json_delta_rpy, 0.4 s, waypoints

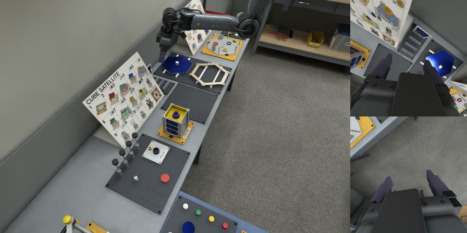R 170 -440 278, 0 0 -100, 0 -100 0, 94. L 394 544 232, 16 15 -98, 67 -74 0, 86. Base. Camera -346 1177 862, 46 -46 -76, -70 -71 0

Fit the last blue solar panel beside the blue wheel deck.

{"right": {"position": {"x": 0.1, "y": 0.0, "z": 0.0}}, "left": {"position": {"x": 88.2, "y": 23.8, "z": 9.2}, "rotation": {"roll": -0.5, "pitch": 0.2, "yaw": -18.2}}, "base": {"forward": 0.0, "left": -0.1, "turn_left": 0.0}}
